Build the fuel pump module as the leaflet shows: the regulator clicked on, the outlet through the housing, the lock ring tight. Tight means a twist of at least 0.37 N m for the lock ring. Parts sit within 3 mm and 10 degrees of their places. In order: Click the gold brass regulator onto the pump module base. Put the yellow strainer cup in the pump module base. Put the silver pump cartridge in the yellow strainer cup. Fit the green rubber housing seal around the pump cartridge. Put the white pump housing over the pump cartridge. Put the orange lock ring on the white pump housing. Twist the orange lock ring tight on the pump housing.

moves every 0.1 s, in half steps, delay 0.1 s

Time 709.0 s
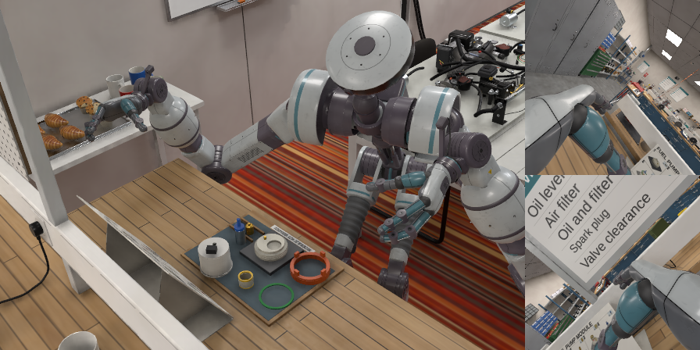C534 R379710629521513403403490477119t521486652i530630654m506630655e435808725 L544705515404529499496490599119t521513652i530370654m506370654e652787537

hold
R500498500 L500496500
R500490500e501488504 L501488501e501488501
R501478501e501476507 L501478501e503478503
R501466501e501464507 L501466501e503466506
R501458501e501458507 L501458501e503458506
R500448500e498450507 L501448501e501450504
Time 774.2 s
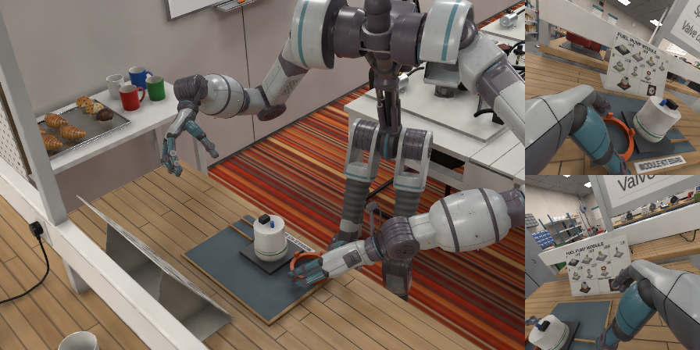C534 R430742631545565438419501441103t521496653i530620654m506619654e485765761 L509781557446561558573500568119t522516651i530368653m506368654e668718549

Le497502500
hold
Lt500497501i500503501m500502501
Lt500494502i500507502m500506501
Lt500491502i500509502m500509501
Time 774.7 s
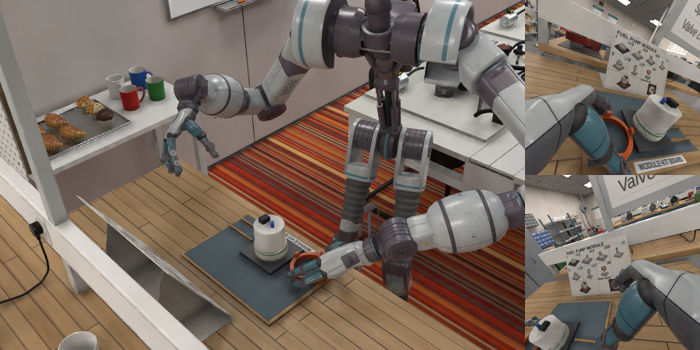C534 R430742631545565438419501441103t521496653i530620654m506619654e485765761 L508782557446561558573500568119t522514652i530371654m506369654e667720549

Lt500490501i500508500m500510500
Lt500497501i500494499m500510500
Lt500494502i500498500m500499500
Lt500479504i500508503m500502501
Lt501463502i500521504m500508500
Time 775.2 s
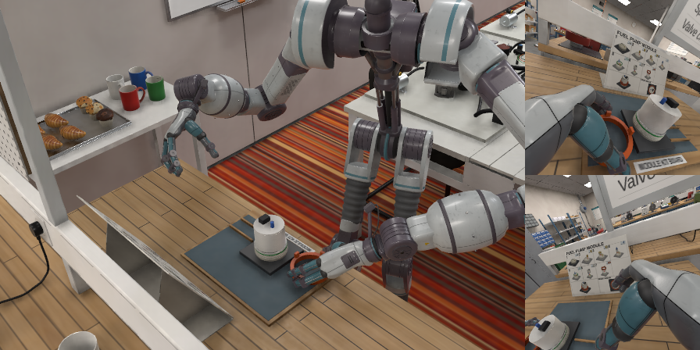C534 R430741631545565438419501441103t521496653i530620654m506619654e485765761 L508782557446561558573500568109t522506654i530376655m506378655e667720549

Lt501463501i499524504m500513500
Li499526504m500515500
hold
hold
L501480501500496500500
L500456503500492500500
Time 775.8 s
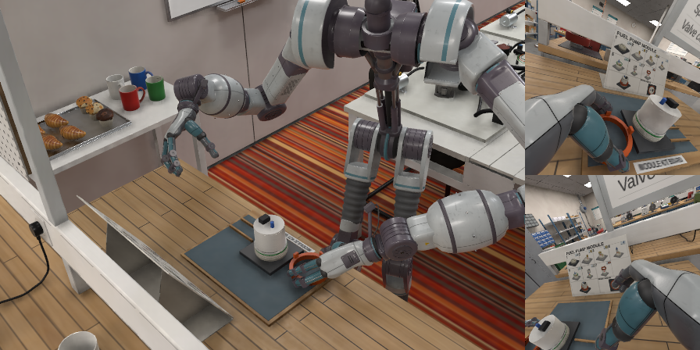C534 R430742631545565438419501441103t521496653i530620654m506619654e485765761 L508782557446561558573500568102t522500655i530376656m505378655e667720549

L501428504500486500500
L501412504500478500500
L504398504500468500500e527540538
L500392508500460500500
L485394522500454500500
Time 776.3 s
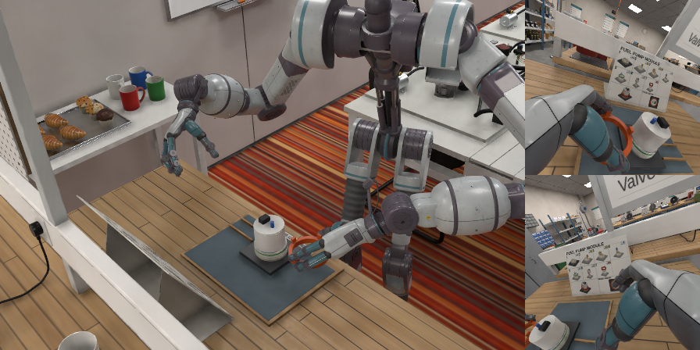C534 R430742631545565438419501441103t521496653i530620654m506619654e485765761 L508764558438561549562500579102t522500655i530377656m505378655e674726556

L465408538500450500500
L441442557500452500500e390600517
L425474570500456500500e358604518
L415494576500462500500e336606530
L414504580500464500500e327606546
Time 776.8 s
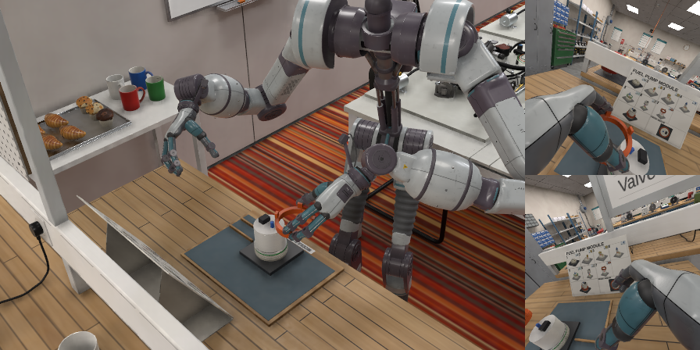C534 R431741631545565438419501441103t521496653i530620654m506619654e485765761 L499745566423561521526499596102t522500655i530377656m505379655e656747562

L427514568499466499500e348588557
L447526552499468499500t500467500m502514499e382570561
L472534532499476499500e433546549
L490538515e476526530
L497526503500496500500e500510514
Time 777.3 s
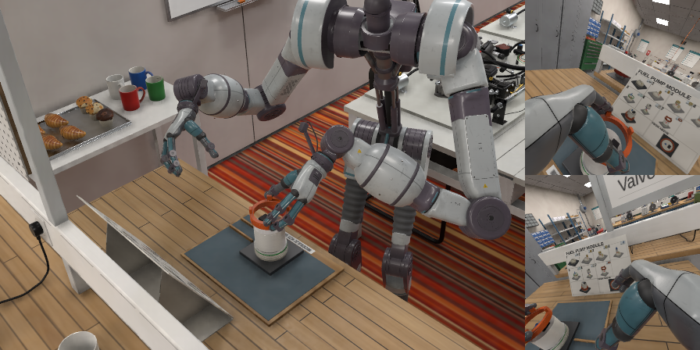C534 R430742631545565439419501441103t521496653i530620654m506619654e485765761 L484750579420560499498499600102t521501655i530378656m506379655e625767575

L500516500
hold
hold
hold
hold
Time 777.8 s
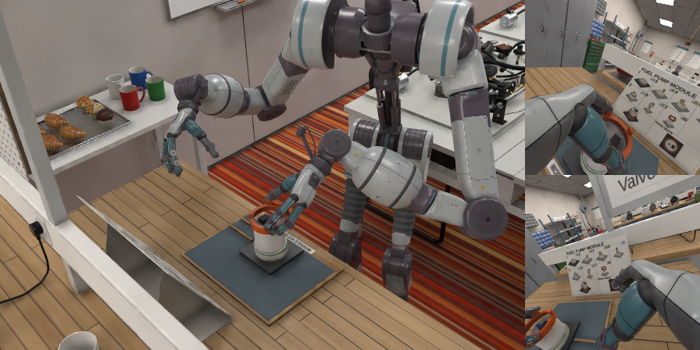C534 R430742631545565438419501441103t521496653i530620654m506619654e485765761 L483753579420560498496499600102t521501654i531378656m506379655e625769577

L499504499499500501500
L497508497498500504500
L497512497
L499512499
L500510500499498501500t502466501i497524503m501512500
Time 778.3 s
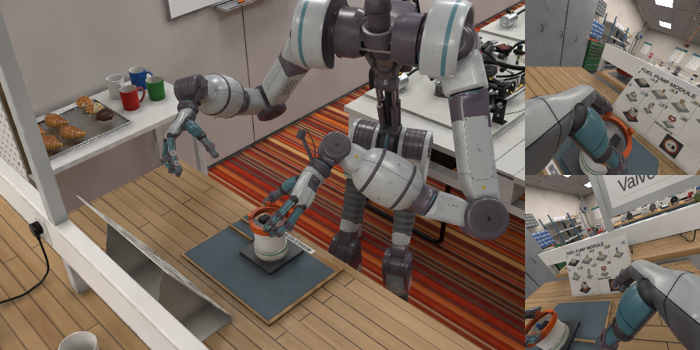C534 R430742631545565438419501441103t521496653i530620654m506619654e485765761 L483754579419559497497500600102t521501654i531378656m506379655e626769578

L500512500
L500512500
L500512500
L500510500
L500510500e507496496
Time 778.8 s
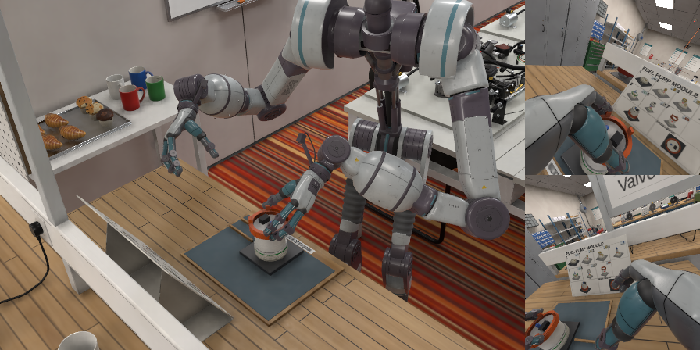C534 R430742631545565438419501441103t521496653i530620654m506619654e485765761 L483757579419559496496500600102t521501654i530378656m506379655e628770579

L500510500e507496496
L500510500e506498497
Le504502502
hold
hold
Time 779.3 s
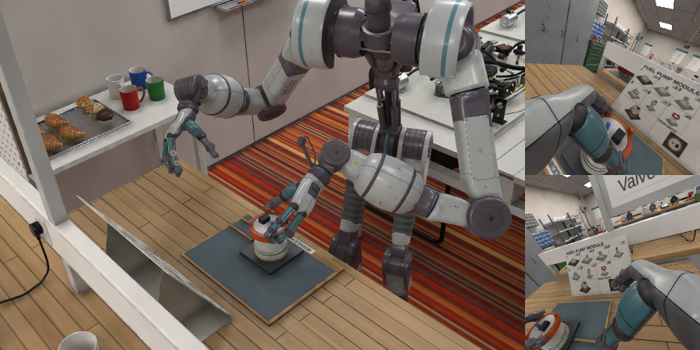C534 R430742631545565438419501441103t521496653i530620654m506619654e485765761 L483760579419559496496500600102t521501654i529378656m506379655e629770579

hold
L501516499
L501532499
L503544500
L503542500e519506509
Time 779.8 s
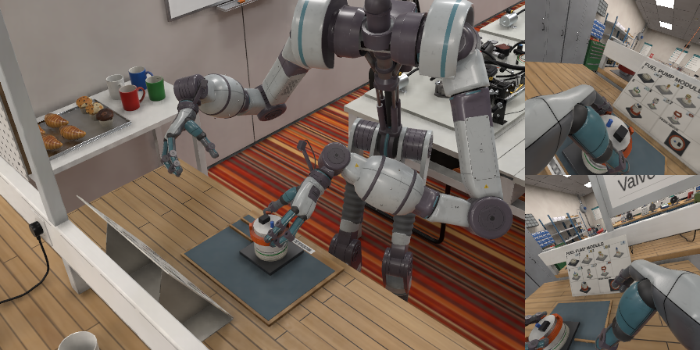C534 R430742631545565438419501441103t521496653i530620654m506619654e485765761 L483764579419559496496500600102t521501654i529378656m506380655e630770580

L501540499501502501500e517504506
L500536500e514502506
L500530500e511504509
L500522500e507502507
Le504502504
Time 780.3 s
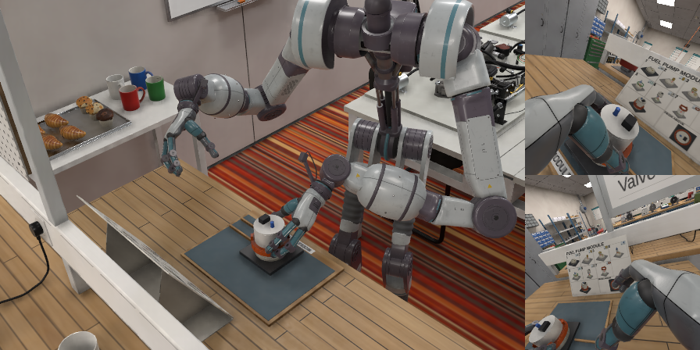C534 R430741631545565438419501441103t521496653i530620654m506619654e485765761 L483773578419558497497500600102t521501654i529378656m506380655e634772583

L501504501
Lt504466501m501513500
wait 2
L501500499501508499500
L502502496503518500500
L500502494503532500500e540454449
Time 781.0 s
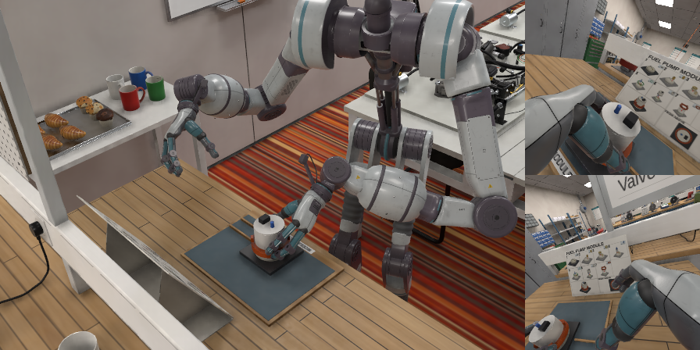C534 R430742631545565438419501441103t521496653i530620654m506619654e485766761 L483774578419559498498501600102t522501655i530378656m506379655e635771582

L500502492503542500500
L498502489503556500500e553410410
L498502489503564500500e548390396
L496502487504568499500e533384398
L495502488504566499500e514392413
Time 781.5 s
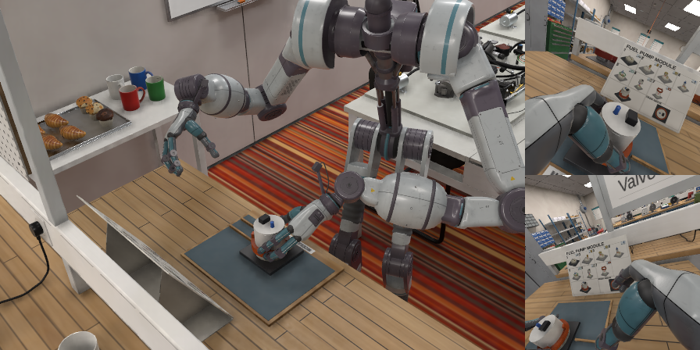C534 R431741631545565438419501441103t521496653i530620654m506619654e485765761 L483774578424559528536501593102t522501655i530378656m506380655e646754565

L495502491504556499500e500404426
L495502491503546500500t501467501e484412433
L495502494504540499500e473408433
L495500494504536499500e461396429
L494500497503530497500e458396438
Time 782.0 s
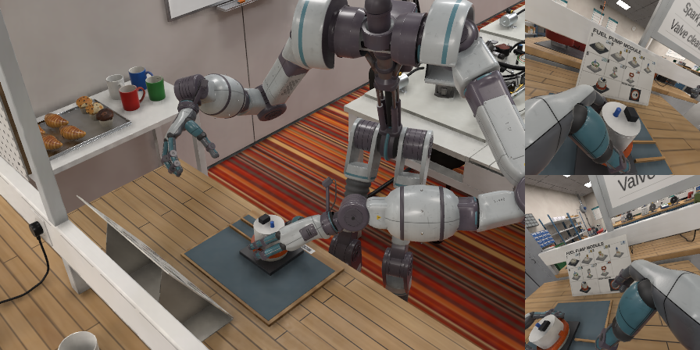C534 R431742631545565438419501441103t521496653i530620654m506619654e485766761 L483774577444558559573501568102t522501655i530378656m506380655e646732547

L496500496501522499500
L496500501501518499500e458414457
L497500503501516499500
L496502496500514497500
L497504494499514496500e465448480
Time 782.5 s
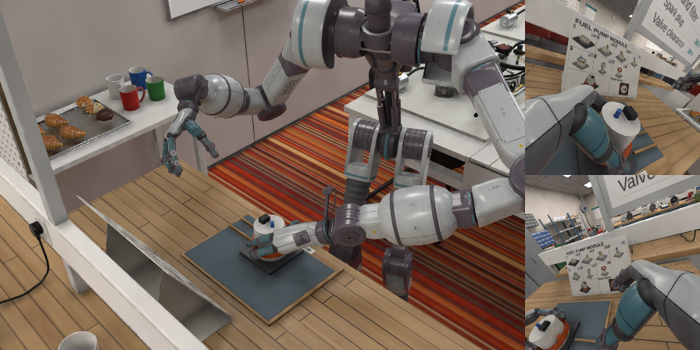C534 R431742631545565438419501441103t521496653i530620654m506619654e485766761 L483774577456557569585501553102t521501655i529378656m505380655e636710535

L496502496500516497500e482488495
L494500497501516499500
L497500497503516497500
L493502496502528496500
L490502495500548497500e464576523
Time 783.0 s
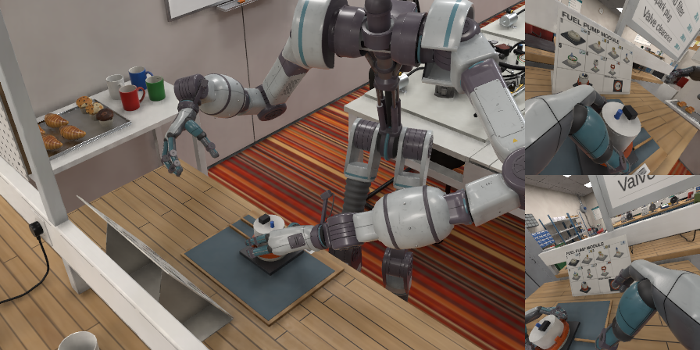C534 R431742631545565438419501441103t521496653i530620654m506619654e485765761 L483774577466558574591501542102t522502654i530379656m506380655e632708534

L487502495501562499500e431576523
L486500497501568499500
L486500497501570499500
L485500498501570499500
L486500500500566497500e361492512
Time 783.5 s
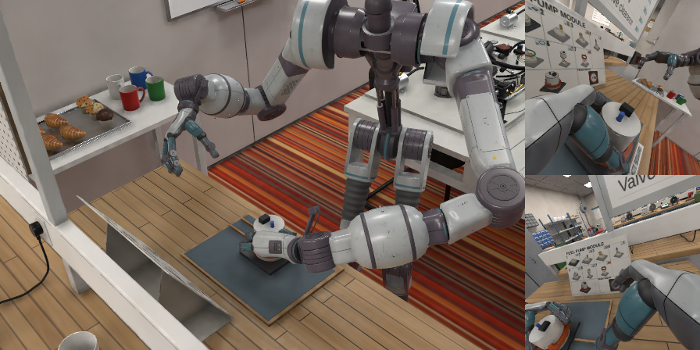C534 R431741630545565438419501441103t521496653i530620654m506619654e485765761 L482774577504558581600501494102t522502654i530379656m506380655e616723539

L487498501500558497500e371484514
L490498501499548496500t500483502i499511502m501506500e393482515
L490500501499536499500t501500500i501500500m501500500e417488514
L494498500499522499500i500499500m500499500e444490511
L497498500499512499500t500499500
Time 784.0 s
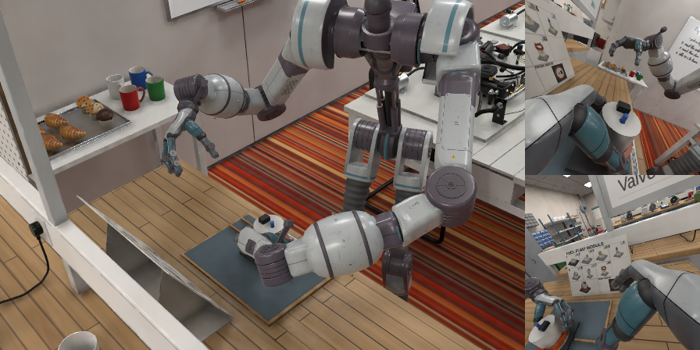C534 R430742631545565439419501441103t521496653i530620654m506619654e485766761 L481774577539558571587501451104t523504654i530379656m506380655e589721542

L499498499t499499501i499499500m500499500
Lt499500501m500498500
Lt500503499i500494497m500495500
L500502500499500499500t499509497i500488494m500489498
Lt498514494i500481489m500487496
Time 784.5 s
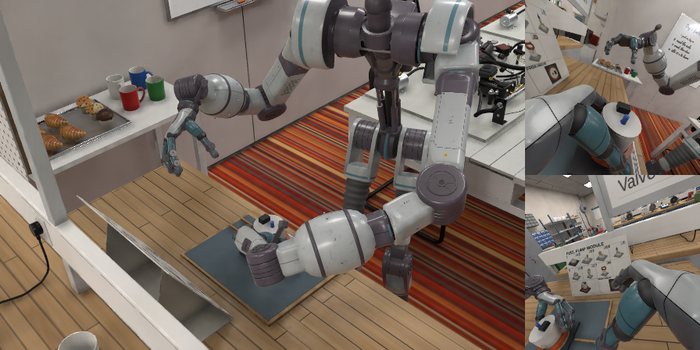C534 R431741631545565438419501441103t521496653i530620654m506619654e485765761 L481774576543558569585501447111t523508653i530377656m506377655e585720543

Lt499512495i500487493
Lt500505497i500495498
L501500499500492500500i500502502
L504500499500480500500t500499500i500504502
L507500496500464500500i500503502
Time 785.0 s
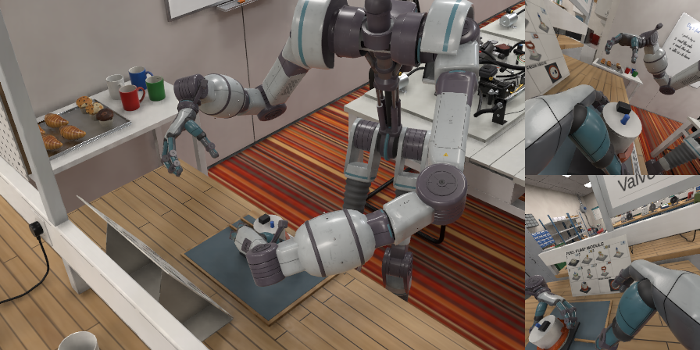C534 R430742631545565438419501441103t521496653i530620654m506619654e485765761 L481774577542558569585500448119t522520648i530361648m506364651e586720543

L510498496500448500500e611510478
L514498498499432501500e642506479
L516498499499420501500e660498484
L517498501499420501500e653502497
L515500502499426501500e629500503
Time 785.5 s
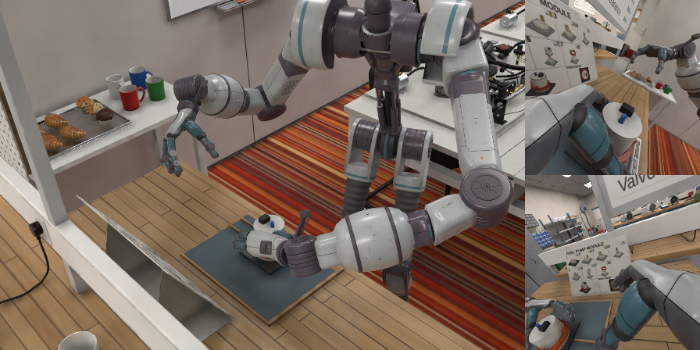C534 R430741630545565438419501441103t521496653i530620654m506619654e485765760 L481774576507559580600499492119t522520648i530364650m506364651e613721538

L511500503499432501500e598472494
L507496502500448503500e559446484
L506496503500466503500
L503500503500478503500e508452485
L501500501500482500500e500458486
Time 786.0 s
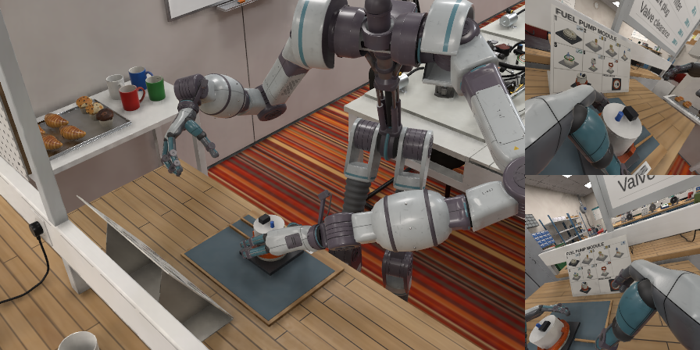C534 R431741631545565438419501441103t521496653i530620654m506619654e485766761 L482774576468560573591499541119t522520648i530364650m506364651e634713536

L503500503500484500500
L504498504500486500500
L504500504500486500500e521526511
L503502506500484500500e532560525
L501498501500482500500
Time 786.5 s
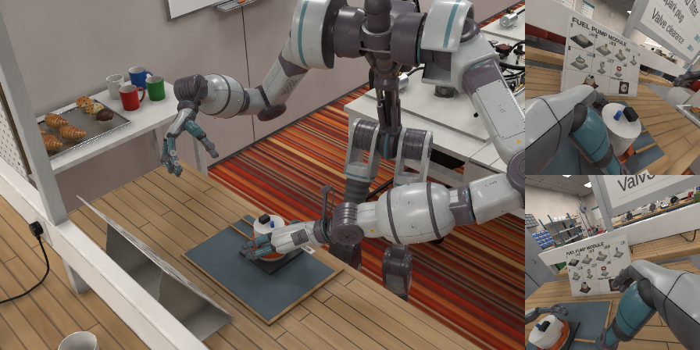C534 R430742631545565438419501441103t521496653i530620654m506619654e485765761 L483774577458560568585500553119t522520648i530364650m506364651e636709535

L503500500500482500500
L503500500499484501500
L503502503499480501500
L501502504500472500500
L503504506500466500500
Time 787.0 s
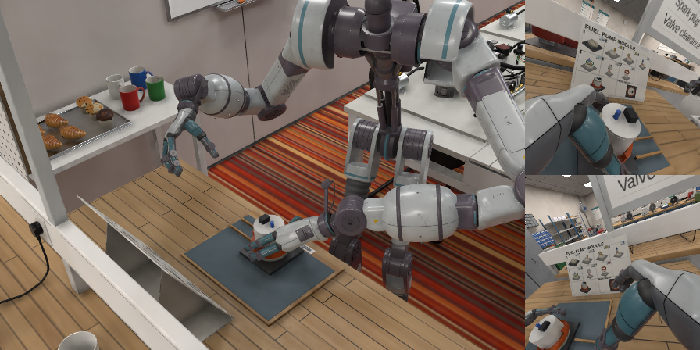C534 R430741631545565438419501441103t521496653i530620654m506619654e485765761 L483773577448560561576500565119t522520648i530364650m506364651e644727544

L503500506499464501500
L504500507499464501500
L503502509500458500500
L502504511499448499500e485610604
L502506514499438499500e467616621
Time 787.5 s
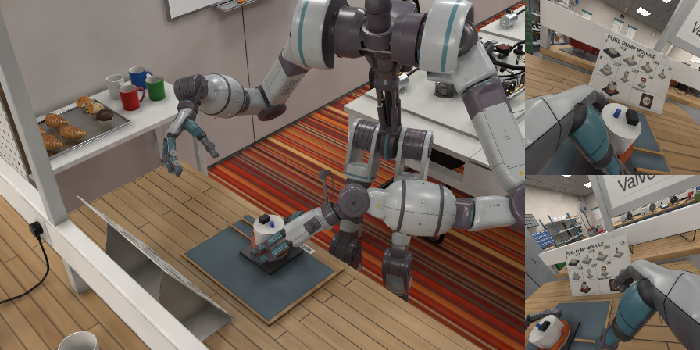C534 R431741631545565438419501441103t521496653i530620654m506619654e485765761 L483773577432560542553500585119t522520648i530364650m506364651e648752563

L501504516497428500500e441622639
L498506518497418500500e411622660
L495506521497410500500e379612670
L492506521499406499500e357588666
L489508518499406499500e340562654
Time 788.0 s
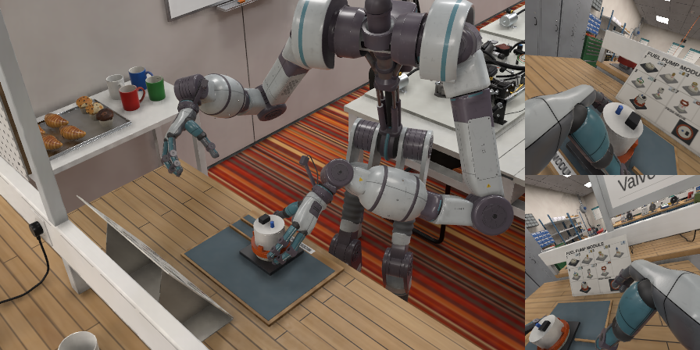C534 R431741631545565438419501441103t521496653i530620654m506619654e485765761 L484774577421561494493500600119t522520648i530364650m506364651e633780597

L487508518499406499500t500501500i500501501e332536640
L487508518499414499500t500497502i500504502m500503502e339514615
L485506516500424497500t500496501m500502500e358492562
L488506511500440497500t500485504i500510503m500505501e388480509
L488502505500456497500t500498502i500504502m500502502e415482511
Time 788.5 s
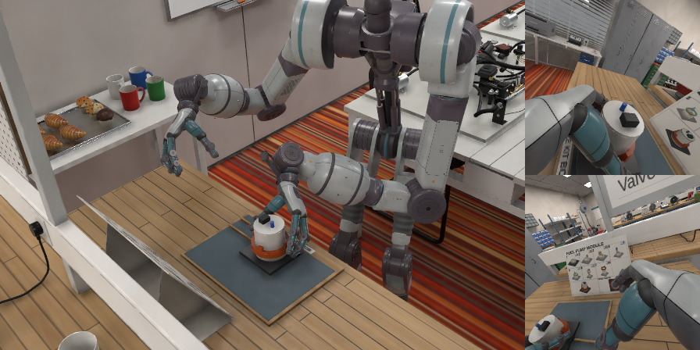C534 R430742631545565439419501441103t521496653i530620654m506619654e485765761 L483776579446561442427500568119t522518650i530367652m506366652e597788627

L493504501501474499500t500499502i500504502m500505503e448492529
Lt500498502i500506501m500507502
Lt500492501i500506501m500510500
Lt500490501i500499500m500510500
Lt500494500m500505500
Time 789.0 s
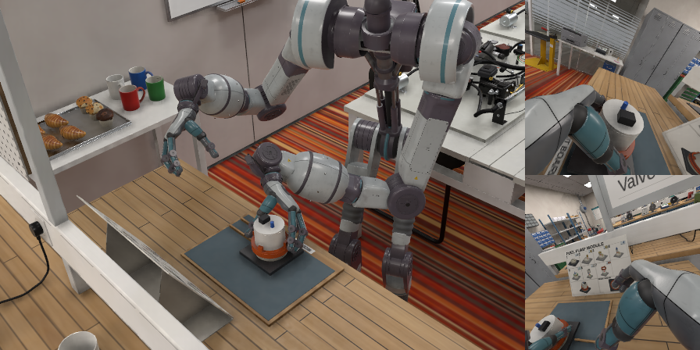C534 R430741631545565438419501441103t521496653i530620654m506619654e485765761 L483777579460561432414500551113t522509653i530376655m506375654e585786630

L499500501t499500500m500505500
Lt500490502i500509502m500503500
Lt501474502i500519504m500508500
Lt502459500i500528504m500513500
Lt502457500i500527504
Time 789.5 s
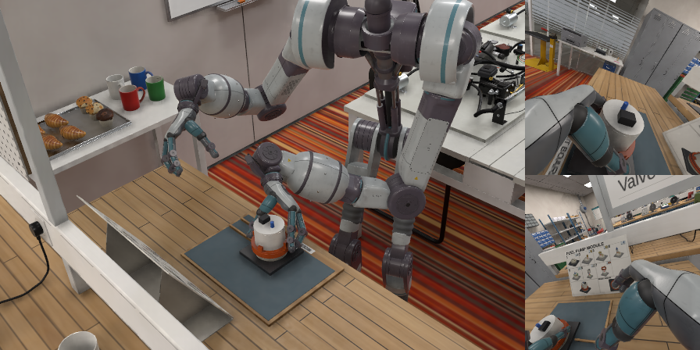C534 R431741631545565438419501441103t521496653i530620654m506619654e485765761 L483776579460561432414500551107t522505653i530374655m506382654e585786630

hold
hold
L496502501500510497500e512500475
L497502500500522497500e534500449
L500502497501536499500
L502502496501548499500e582510462
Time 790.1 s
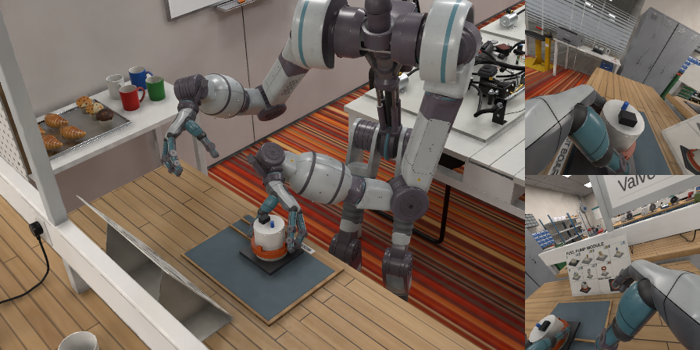C534 R431741631545565438419501441103t521496653i530620654m506619654e485766761 L483776579456561434417500556105t522505653i530375655m506383655e588786626

L503502494500560497500
L503502492499570499500e624496425
L505502490500576500500e634480400
L502502490500578500500e636464387
L502502490500578500500e627448381
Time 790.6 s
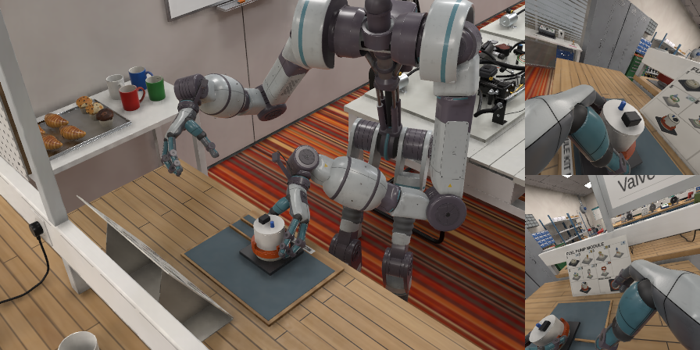C534 R431741631545565438419501441103t521496653i530620654m506619654e485765761 L483776578430561464454500589105t522505653i529375655m506383655e614786610

L500502492501578499500e619432375
L499502490501578499500
L499502490500578500500e591398369
L497504491500578500500e571382362
L497504491501576499500e548380376
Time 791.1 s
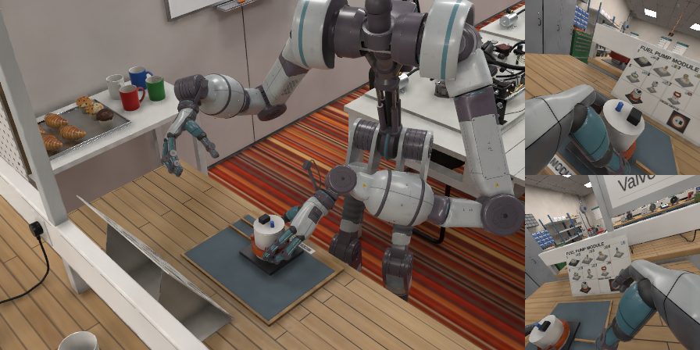C534 R431741630545565438419501441103t521496653i530620654m506619654e485766760 L483777577423562514518500598105t522505653i530375655m506383655e641769580

L496502493501570499500e526400405
L496502496501560499500e507416422
L497502497501554499500e493418428
L497502497501546499500e484422433
L499502499501538499500e477424440
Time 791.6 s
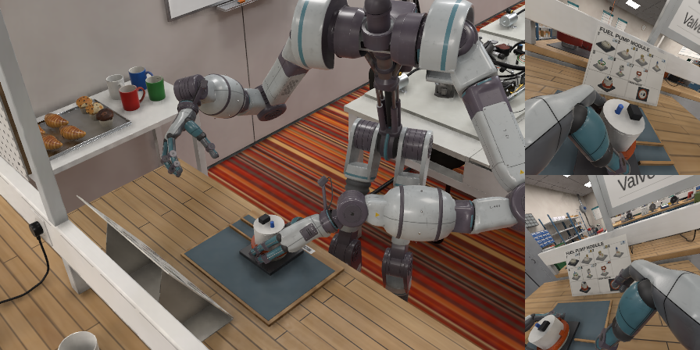C534 R430742631545565439419501442103t521496653i530620654m506619654e485766761 L482777577443562554568499573105t522504653i530375655m507383655e647744556

L499502499500534500500
L499502499499534499500e466424446
L499502496500536497500e464450465
L499502496500538497500e464494490
L497502497499540499500e461528509
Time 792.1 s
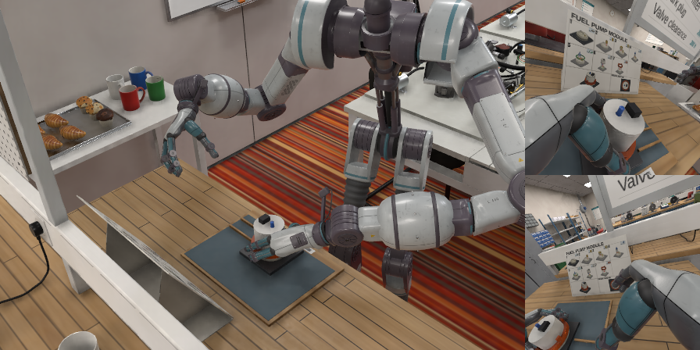C534 R430742631545565438419501441103t521496653i530620654m506619654e485765761 L482777576462562569587499549105t521505653i530375655m507383655e639728543

L497502497500542500500t504457500
L494502497501554499500
L493502498500566497500
L490502498500576497500
L492502500500578497500
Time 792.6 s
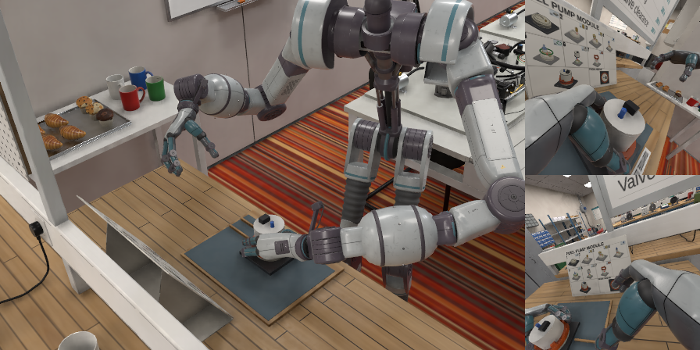C534 R430741631545565438419501442103t521496653i530620654m506619654e485765761 L481777576492561579599499510105t522505653i530375655m507383655e624734545

L494500500500570497500e361480501
L494500500499560499500t502464501i499519504m499509500
L497500500499548499500t501485502i500509502m500504500
L499500499499536499500t500501500i500499500m501500500
L500500497499522499500i500499500m500499500
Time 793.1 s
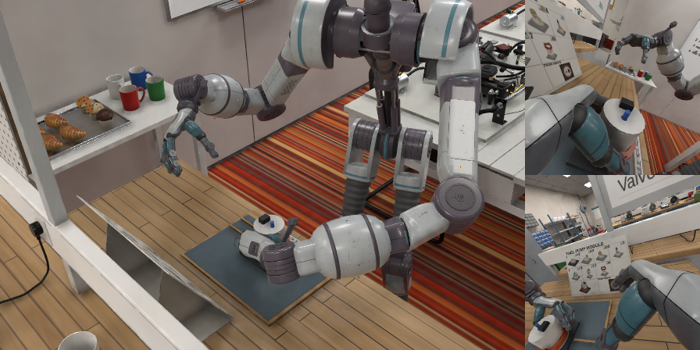C534 R430742631545565438419501441103t521496653i530620654m506619654e485765761 L481777577534561572591500458106t522505653i530375655m507382655e594732546

Li500499500
Lt500500501i500499500m500499500
L504500499t500502500i500498499m500499500
Lt500506499i501493497m500494500
Lt500509497i500486493m499486498
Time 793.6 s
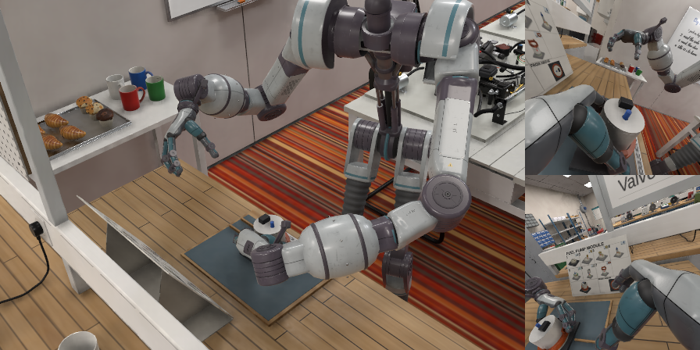C534 R431741631545565438419501441103t521496653i530620654m506619654e485765761 L481777576540561568586499450112t522507654i530372654m507379655e588730547

Lt499512495i500488492m499482495
Li500494496m499490497
Lt499504497i500499499m500498498
L500500500500498500500t500501499i500502501m500502500
L501500499500488500500i500503502
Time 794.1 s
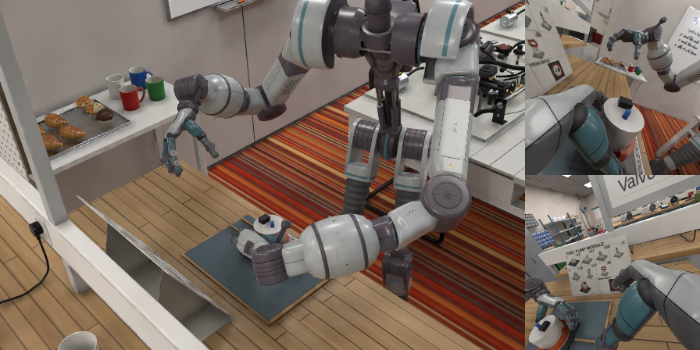C534 R430741631545565438419501441103t521496653i530620654m506619654e485765761 L481777576541561568586499449119t521520649i530359647m506362651e588730547

L504500499500474500500i500503502e556506489
L509498497500456500500i500503502
L511496498500442500500
L516498496500426500500i500502501
L517498501499418501500e660506496
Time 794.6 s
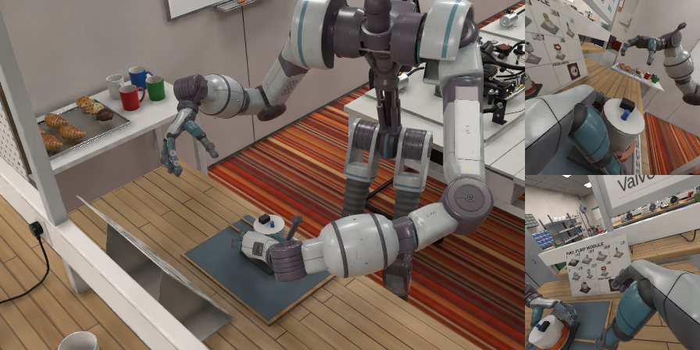C534 R430742631545565438419501441103t521496653i530620654m506619654e485766761 L481777576522561576596498474119t521520648i530363649m506364651e604733545

L515496502500422503500e642490496
L513494505500434503500e608478495
L508498503500442503500
L507498504500450503500
L507496504500456503500
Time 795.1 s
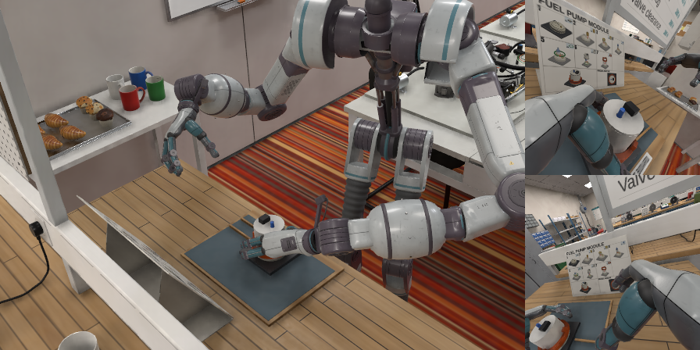C534 R431741631545565438419501441103t521496653i530620654m506619654e485766761 L482776576475562574594498533119t522520648i530364650m506364651e634730544

L507496507501462501500e539518518
L505498509500464500500e537558542
L504500507500464500500
L504500504499460501500e530588568
L504502507499456501500e524592576
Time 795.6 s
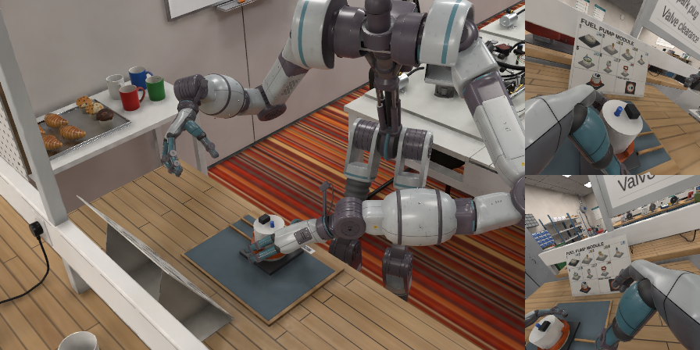C534 R430741631545565438419501441103t521496653i530620654m506619654e485765761 L483775577451562562578498563119t522520648i530364650m506364651e644736550

L504500507499452501500e514600588
L503500509499448501500e501610603
L502504511497440500500e484620624
L501504513497434500500
L501502513499426499500
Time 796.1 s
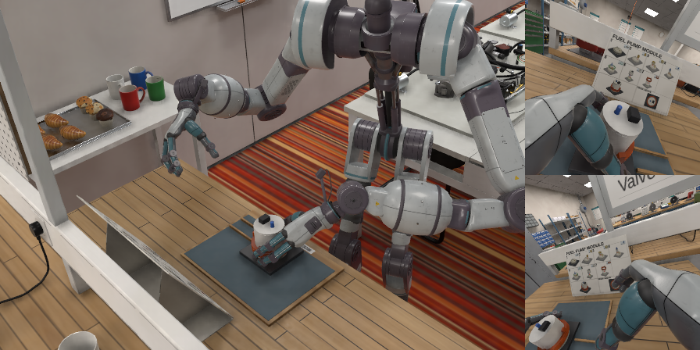C534 R431742631545565438419501441103t521496653i530620654m506619654e485766761 L483775577430562536545499589119t522520648i530364650m506364651e647761572

L500504514499416499500e409618672
L497504517497408500500e381602680
L492506518497406500500e359580675
L489508518499406499500e344552662
L489508518499404499500e334528644
